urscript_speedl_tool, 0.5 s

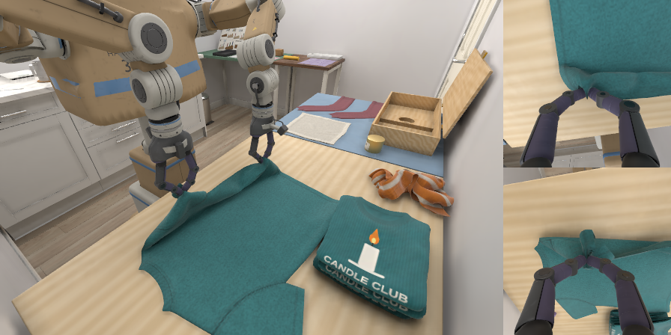R -168 348 417, 0 100 0, 70 0 72, 0, tips 0 -9 143, 0 7 143. L 29 396 620, 1 100 0, -69 0 -72, 0, tips 0 9 143, 0 -8 144. Base. Camera 468, -1 57 82, 100 1 0

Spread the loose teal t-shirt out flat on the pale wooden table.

speedl(in_tool([-0.059, 0.000, 0.008, 0.00, 0.00, 0.00]), a=5) # right
rq_move(255) # right
set_thumb([0.000, 0.000, 0.000]) # right
set_index([0.000, 0.000, 0.000]) # right
speedl(in_tool([0.033, -0.001, 0.005, 0.00, 0.00, 0.00]), a=5) # left
rq_move(255) # left
set_thumb([0.000, 0.000, 0.000]) # left
set_index([0.000, 0.000, 0.000]) # left
set_base([0.000, 0.000, 0.000])
